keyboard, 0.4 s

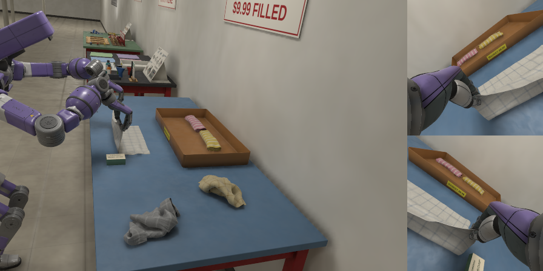R -302 558 1380, 3 100 1, 94 -3 34, 0, tips 16 42 125, 22 53 126, 4 47 126, -13 47 122. L -412 556 1687, 3 100 1, -94 3 -33, 0, tips 15 -39 125, 20 -53 126, 4 -53 126, -13 -47 122. Base. Camera 694, 5 37 93, 99 -12 0

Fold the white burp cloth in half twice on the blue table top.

R> d10 f10 w2 j1 L> d11 f10 w6 j1
